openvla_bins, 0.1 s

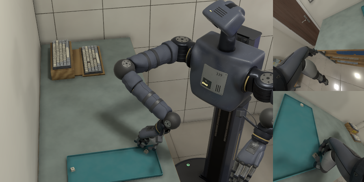R 44 261 1739, -1 80 61, -92 -25 31, 9, tips 17 30 107, 18 65 108, 7 43 74, -10 41 66, -21 39 60. L 374 288 1377, -1 80 61, 68 -44 59, 96, tips 15 12 123, 21 -106 124, 4 -106 125, -13 -107 122, -28 -104 102. Base. Camera 1284, 1 -80 -61

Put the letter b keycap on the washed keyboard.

128 131 130 128 128 128 24 128 128 128 128 128 128 128 128 128 128 128 128 128 128 128 128 128 128 128 128 128 255 128 128 128 128 128 128 128 128 128 128 128 128 128 128 128 128 128 128
